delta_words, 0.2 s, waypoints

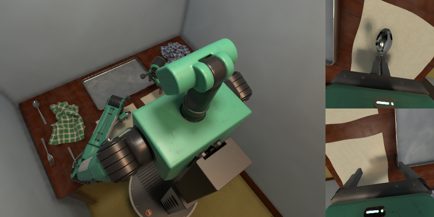R 48 1085 773, -1 100 0, -56 0 83, 110. L -164 1157 556, 0 100 0, 69 0 -72, 6. Base. Camera 1996, 8 87 49, 100 -9 0

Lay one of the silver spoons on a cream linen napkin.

R right 0 L right 7 down 12 away 6 cw 7 close 6 B500500500
